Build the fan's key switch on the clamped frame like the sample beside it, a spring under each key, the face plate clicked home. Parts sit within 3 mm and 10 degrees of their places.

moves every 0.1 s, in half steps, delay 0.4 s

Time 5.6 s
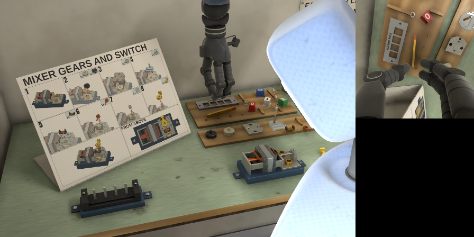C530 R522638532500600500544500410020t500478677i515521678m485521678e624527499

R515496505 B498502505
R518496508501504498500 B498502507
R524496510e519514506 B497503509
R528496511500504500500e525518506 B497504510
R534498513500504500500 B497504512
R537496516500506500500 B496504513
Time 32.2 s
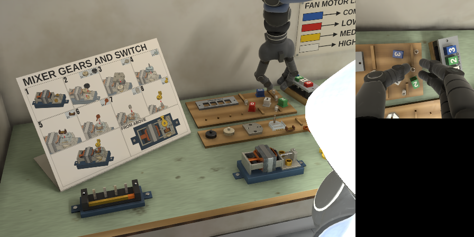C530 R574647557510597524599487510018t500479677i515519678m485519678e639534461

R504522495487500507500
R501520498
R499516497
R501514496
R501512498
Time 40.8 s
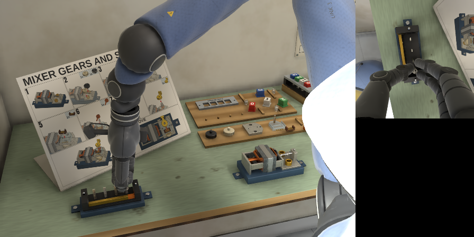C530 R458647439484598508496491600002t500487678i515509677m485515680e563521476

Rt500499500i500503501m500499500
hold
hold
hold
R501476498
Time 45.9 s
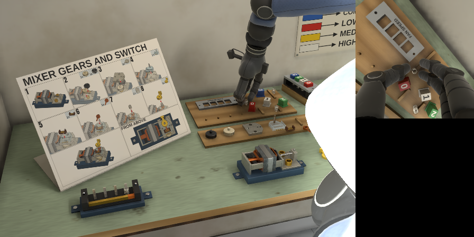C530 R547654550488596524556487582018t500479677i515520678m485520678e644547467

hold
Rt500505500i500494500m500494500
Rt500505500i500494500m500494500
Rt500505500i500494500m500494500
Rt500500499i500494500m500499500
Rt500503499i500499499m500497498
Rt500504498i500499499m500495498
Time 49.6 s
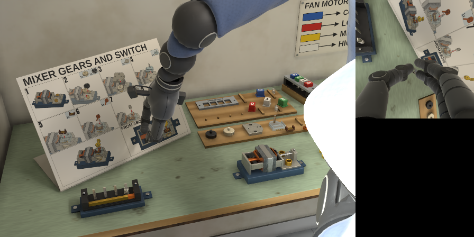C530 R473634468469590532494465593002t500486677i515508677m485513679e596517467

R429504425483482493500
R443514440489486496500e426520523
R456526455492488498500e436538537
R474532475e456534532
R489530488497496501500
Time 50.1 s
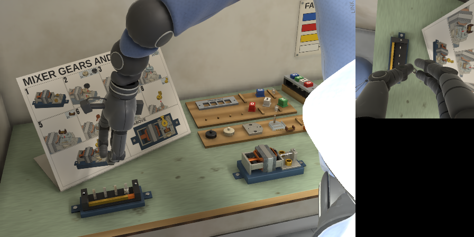C530 R451633445472595511472481594002t500486677i515508677m485513679e572515469

R498516493
hold
hold
hold
R500500500e496514511
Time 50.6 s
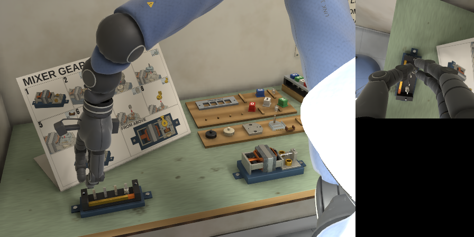C530 R441641435475597503464487592002t500486677i515508677m485513679e557519473

R497504501e494522519
R500506500e493528523
R501506498e493528523
R501506498e495520517
R501508498e494514511
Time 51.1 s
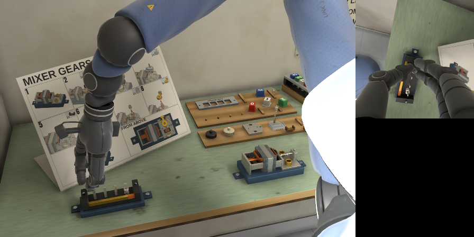C530 R441642434474597503463487592002t500486677i515508677m485513679e556520474

R503508497e496510507
R503506497e498508506
R501506498e496508507
R501506498e494510506
R501506498e494510506
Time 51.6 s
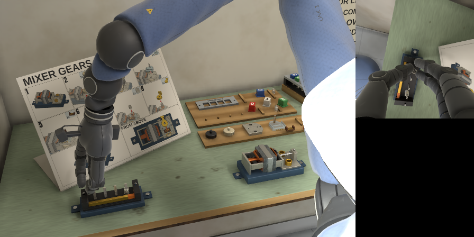C530 R440645435474597503463488592002t500486677i515508677m485513679e555524478

R501506498e496508505
R501504498e496508505
Re499508504
hold
hold
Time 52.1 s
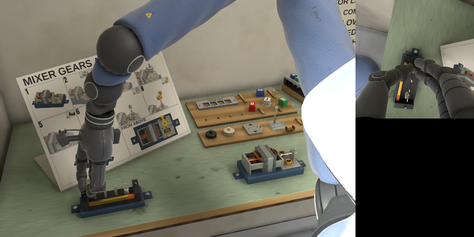C530 R440647435474597503463487592002t500486677i515508677m485513679e554525479

Rt500502499m500496499
Rt500501500m500499500
Rt500499500i500501500m500501500
Rt500498500i500503500m500502500
Rt500497499i500504500m500503499
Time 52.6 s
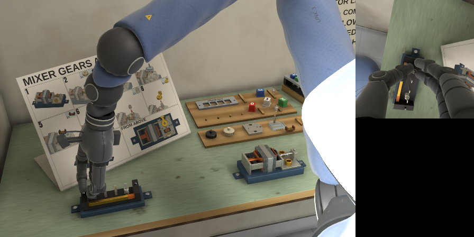C530 R440648435474597503464487592002t500486677i515508677m485513679e553525479

Rt500496500i500505501m500504500
Rt500494500i500508501m500505500
Rt500496500i500507501m500504500
Ri500506500
Ri500503500
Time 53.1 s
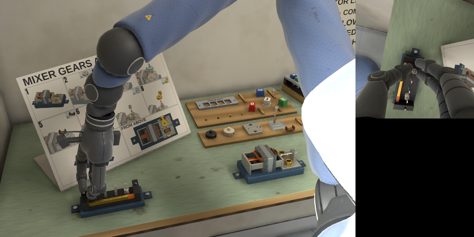C530 R440648435474597503463488592006t500484677i515510677m485515679e553525479

hold
hold
R503474499
R506454500500502500500
R523444514497514501500
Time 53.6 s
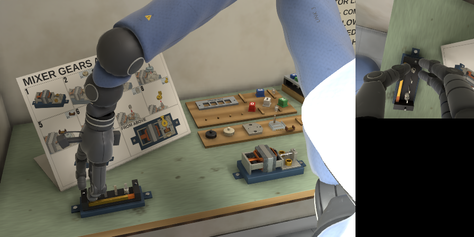C530 R440648435474597503463487592018t500479677i515519678m485520678e553525479

R541450530495530503500
R563462547494544505500e587532529
R575478555496552507500
R580490559498556508500
R579496556500558506500
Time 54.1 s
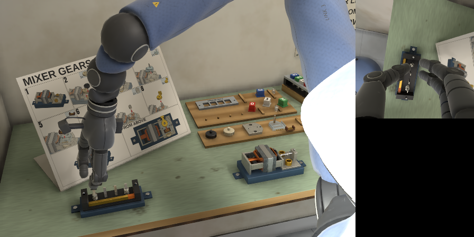C530 R445638438473596504474489596018t500479677i515519678m485520678e564525479

R576498553501558504500
R574498552501558504500
R574498552501558503500
R571498554499560504500e557490478
R569498553497560503500e562462455
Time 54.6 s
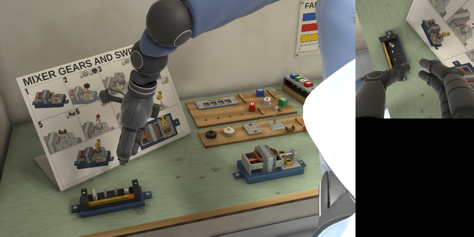C530 R463635452470595513519493598018t500479677i515519678m485520678e583533485

R570496551496558505500e565458447
R569496549496558507500e566476458
R568496551493558508500e567498473
R568498551494556511500e564490463
R566498550496556511500e563492465
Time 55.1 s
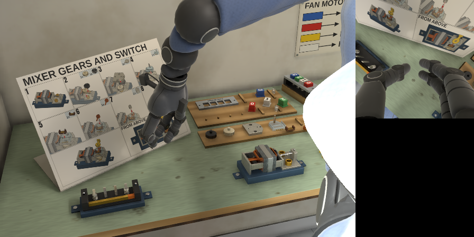C530 R482636468476594524567498574018t500479677i515519678m485520678e600534481

R565496548498556512500e562510477
R565498548498556514500e561526488
R565498548500556515500
R565496548502556515500e555516479
R565496548503556516500e547484450
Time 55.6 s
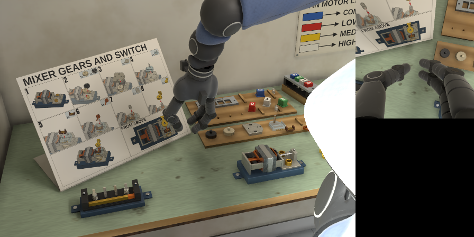C530 R500636482481594529595510531018t500479677i515519678m485520678e619530471

R565496546503554518500e545478443
R565496546505554518500
R567498548506554521500
R566500550502552521500
R566496550497552522500
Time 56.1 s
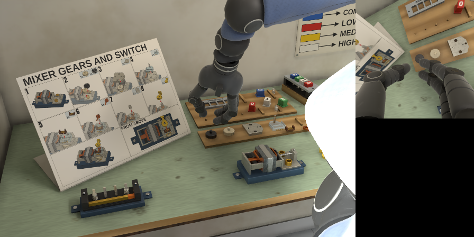C530 R517636496484591538595525480018t500479677i515519678m485520678e634533464

R568496551489550522500
R566496550483548522500
R564496549474546521500
R560496548469542520500
R558496548465540518500
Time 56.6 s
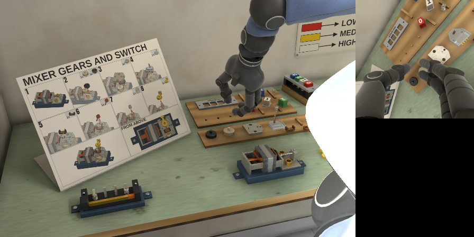C530 R534636509486589544568541439018t500479677i515519678m485520678e649536455

R556498547462538515500
R557500545458536514500
R555502545458534512500
R553508544462534509500
R550514541467532504500e474492523
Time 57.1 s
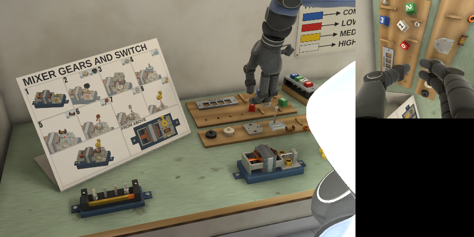C530 R551636523483596523529528408018t500479677i515519678m485520678e660545450

R544522535476530503500e471478514
R534528525483526501500e481492515
R522532515490518499500
R510532507496510499500
R504518501
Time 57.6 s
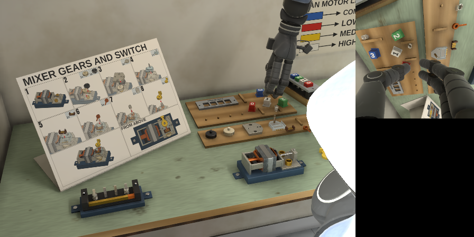C530 R565639534476597495498494400018t500479677i515519678m485520678e659548454

hold
R499496497
hold
hold
hold
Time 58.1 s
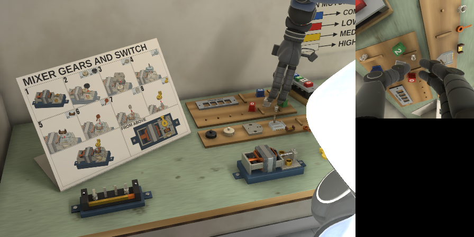C530 R569647537475596491487487402018t500479677i515519678m485520678e657548456

R499506497501506498500t500502499i500498499m500497499
R499514497501510498500t500509497i500494498m500492497
R498518499t500504499i500498499m500497499
R500520500t500509497i500493498m500493498
R501518498t500497502i500502502m500503502
R501516498t500496502i500502502
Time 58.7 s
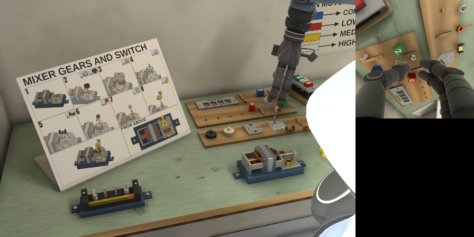C530 R569647537476597491485487402018t500479676i515519678m485520678e658549456

R501512498m500504501
R501508498
Ri500501500
hold
hold
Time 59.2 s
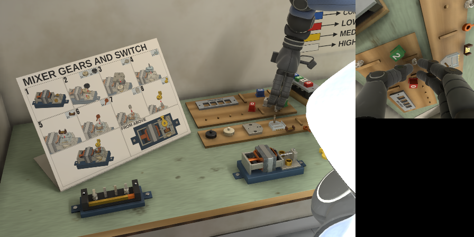C530 R569653537476597492482488402010t500484676i515516678m485516678e659552457

Rt500505500i500494500m500496500
Ri500495500
Rt500505500i500494500m500496500
Rt500502500i500498499m500496500
Rt500499500i500499499m500496500
Rm500496500
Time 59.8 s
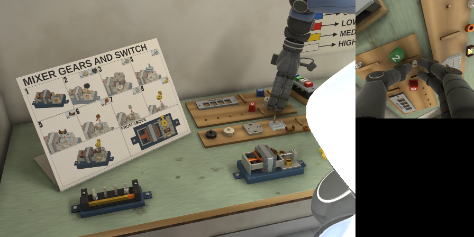C530 R569654537476597492482488402007t500485677i515514678m485515678e659552457

Rm500496501
Rt500502499m500501500
Rt500505498i500497499m500499499
hold
hold
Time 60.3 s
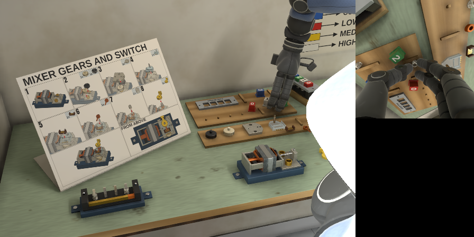C530 R569654537476597492482488402005t500485677i515513678m485510678e659552457

hold
R499476497t500502500
R495452496
R482436484507498498500
R462434467514494494500
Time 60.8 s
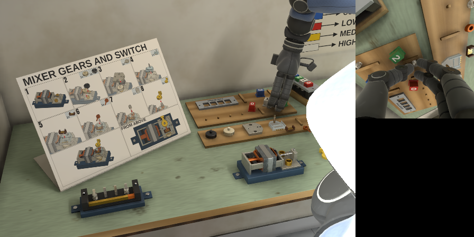C530 R569654537476597492482488402002t500487676i515513678m485509677e659552457

R438446445530492491500
R419462431543492488500
R411478422552492487500
R409488421552492487500
R404494418545488491500
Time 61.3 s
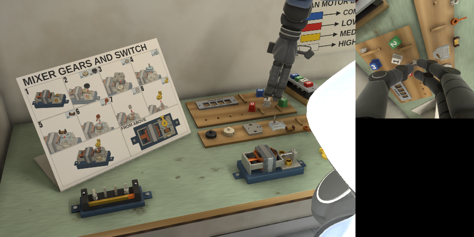C530 R564641533479598499485496401002t500487677i515513678m485509677e658546454

R399496416534486492500
R399494416514484494500
R399494416497482497500
R398492418488480498500
R400492418484480499500
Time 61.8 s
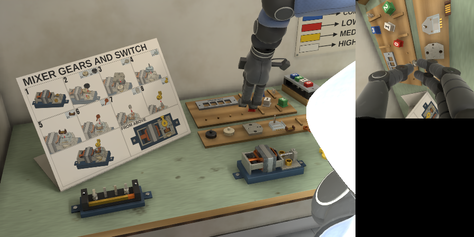C530 R537637511488589543496543410002t500487677i515513678m485509677e650536452

R398492418484478499500
R398490418485478500500
R398490418487478500500e418476527
R400490416489480501500
R400490416491480503500
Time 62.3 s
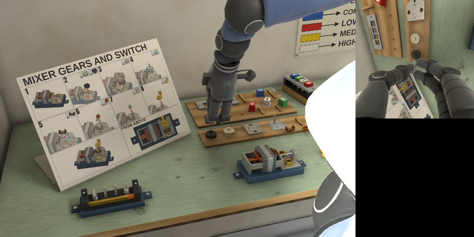C530 R513636491485592536511538408002t500487677i515513678m485509677e633530461

R400490418488478505500
R399490420478478504500
R399488422468478501500
R399488422461478498500
R400490425458478495500i500496499m500499500
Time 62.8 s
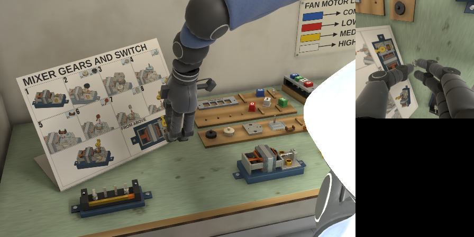C530 R486634469480595525529531409002t500487677i515513678m485509677e608520467

R406496431463480492500
R417504438467484492500
R433516447477488495500
R449526463484490497500
R471530478
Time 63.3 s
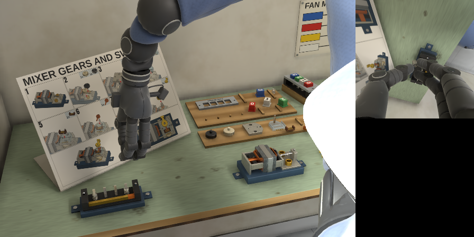C530 R460633447482598493547503412002t500487677i515513678m485509677e584519472

R488528492496496501500
R497516497
hold
hold
hold
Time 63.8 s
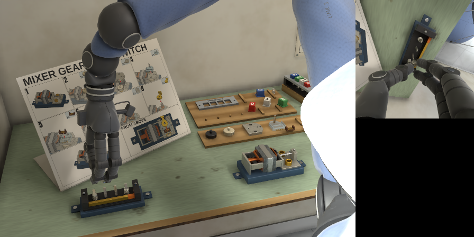C530 R446641436489597478554487417001t500487677i515513678m485508677e562521476

R503500499499508502500
R504504499501516503500
R504506499
R501506498500504500500
R501508498
R501508498
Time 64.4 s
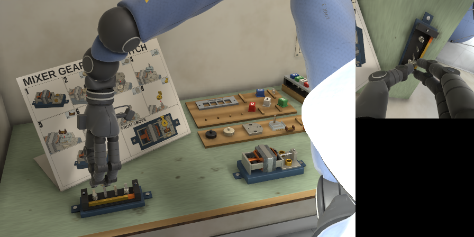C530 R446642436487596477552487415001t500487677i515513678m485508677e563523478

R501508496
R501508496
R503508499
R503508499
R501508498
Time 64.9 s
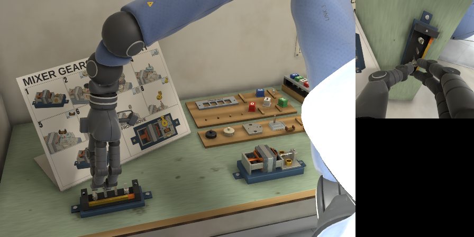C530 R446645436486596478549488414001t500487677i515513678m485508677e562524478

R501508498
R501504498
hold
hold
hold
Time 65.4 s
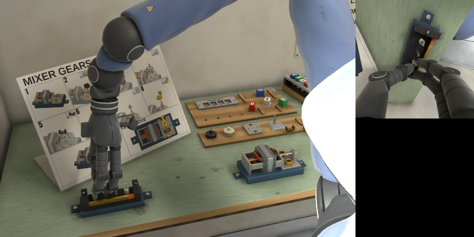C530 R446647436486596478549488414001t500487677i515513678m485508677e561525479

Rt500501500i500499500
Rt500499500i500501500m500501500
Rt500498500i500502500m500503500
Rt500496500i500503500m500504500
Rt500495500i500504500m500505500
Rt500497500m500506501
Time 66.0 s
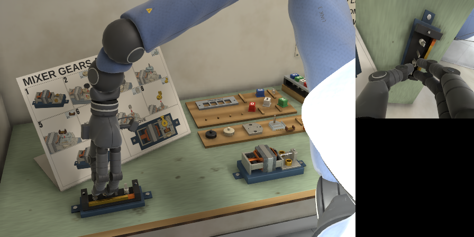C530 R446648436486596478549488413002t500486677i515514679m485508677e561525479

Ri500501500
Rm500504501
hold
hold
R503476499
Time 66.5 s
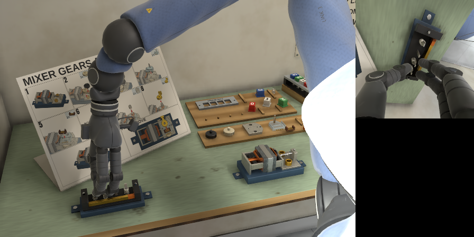C530 R446648436486596478549488413012t500481677i515518679m485514678e561525479

R506454502502502501500
R522442517503514499500
R543448537505528497500
R564462558510542501500
R575478570516550503500
R580490573520552504500
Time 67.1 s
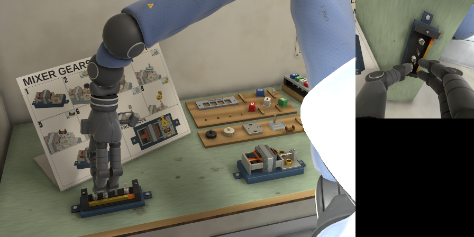C530 R447644437485597479548488413013t500481677i515517679m485517678e564524478

R577496570523554505500
R573498567525554506500
R574498565525554508500e561498479
R573498567520556508500
R573498567518556510500
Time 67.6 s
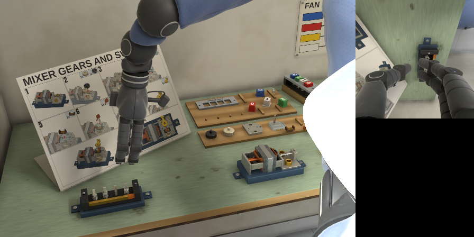C530 R462636453478597495513497401013t500481677i515517679m485517678e587526478

R575500570513556512500
R575498570508556513500
R575498570504556514500
R573498569503556516500e564528491
R573500569503556518500e564520482
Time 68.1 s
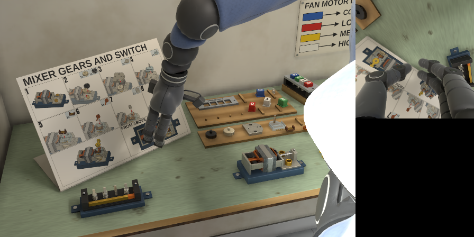C530 R481636472474594524463513408013t500481677i515517679m485517678e606528475

R573498569505556518500e559488458
R573498569506554521500e555484452
R571496566507554523500e556502463
R571498568509554526500
R573500569511552524500
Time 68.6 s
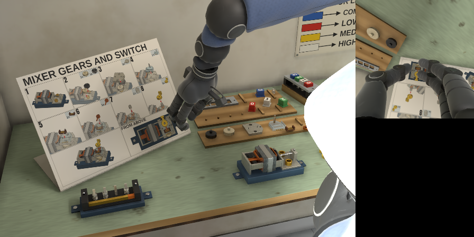C530 R502636493477589540418505442013t500481677i515517679m485517678e627534470

R575498570509552526500
R574496571504552526500
R575496574500552525500
R575498574494552525500
R573496573484550524500
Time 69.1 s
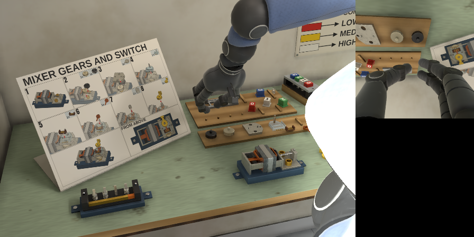C530 R519637511480582553402488482013t500481677i515517679m485517678e639536463

R571496573473546525500
R568496570468542523500
R565494567466538523500
R562494563462538522500
R562496562460536521500
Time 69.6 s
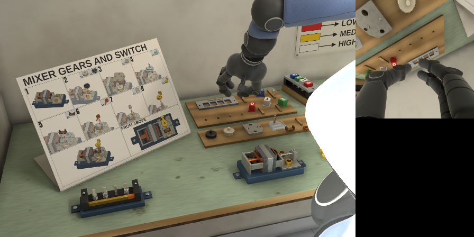C530 R538637531487581557410466529013t500481677i515517679m485517678e651542457

R562498563460536521500
R561500565462536520500
R560506563465534516500e476508530
R555510557471532514500e466486523
R550520549478530510500e472496523
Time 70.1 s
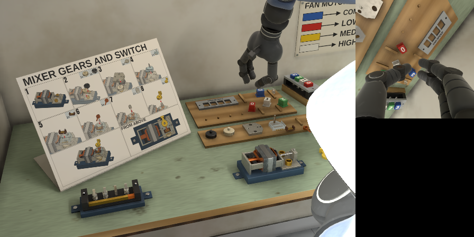C530 R556637548484594530436467569013t500481677i515517679m485517678e657549458

R540530540486526506500e485518527
R524536524493518502500
R512532510500510500500
R503518499
hold
